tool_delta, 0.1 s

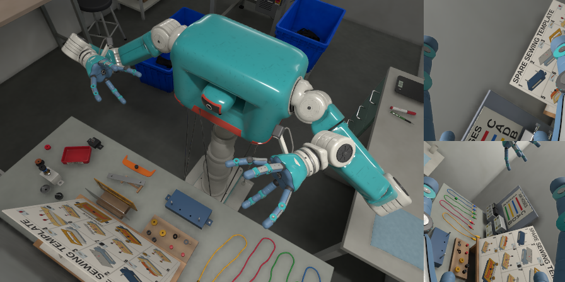R -238 581 567, 74 7 -67, -67 0 -74, 126, tips 0 -73 123, 72 0 123, 0 72 123, -72 0 123. L 109 485 200, -89 12 -45, -44 9 89, 126, tips 0 73 123, 73 0 123, 0 -73 123, -73 0 123. Base. Camera 1855, 6 83 55, 100 -8 0

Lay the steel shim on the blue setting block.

R500499499500500500500 L500502500500500500500 B500499518
